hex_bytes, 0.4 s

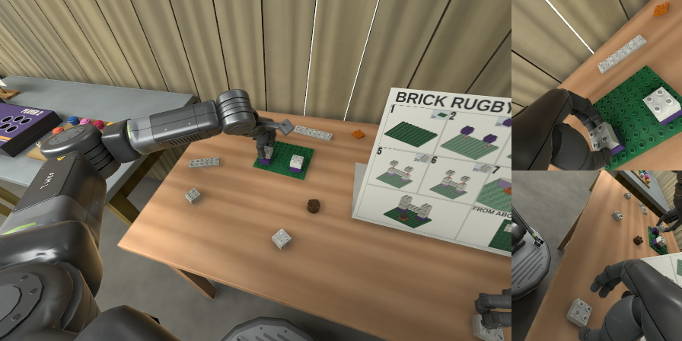R 367 439 29, 0 100 0, -89 0 46, 49, tips 15 15 124, 24 79 125, 6 79 125, -10 40 66, -21 39 59. L -5 447 459, 0 100 0, -39 0 -92, 26, tips 15 -26 124, 24 -67 125, 7 -67 125, -10 -43 56, -22 -42 51. Base. Camera 502, -6 76 65, 100 8 0

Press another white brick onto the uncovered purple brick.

7F68168028008008007D28008008008008008008008008008008008008008008007FC7FC801800800800E287F487482F8117C480F7FE7C2816800800800800800800800800800
